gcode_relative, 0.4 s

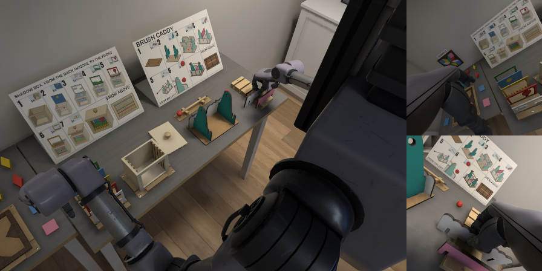R 453 -588 885, 7 -1 -100, 99 -12 7, 2, tips 15 37 124, 21 54 125, 5 54 125, -11 40 66, -27 38 59. L 540 330 1090, 0 0 -100, -100 0 0, 96, tips 15 12 123, 26 -105 124, 5 -106 125, -16 -106 122, -40 -102 103. Base. Camera 55 385 1828, 35 -50 -79, -78 -63 5

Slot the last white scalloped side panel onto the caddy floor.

T1 G91 G1 X-0.1 Y0.4 Z21.9 A0.0 B0.0 C0.0 S0.0
T1 M100 (thumb) 1.9 13.3 -7.7
T1 M100 (index) -1.0 -8.0 -3.7
T1 M100 (middle) 0.0 -7.1 -5.0
T1 M100 (ring) -0.1 0.1 -3.7
T1 M100 (little) 0.4 -0.5 -3.7
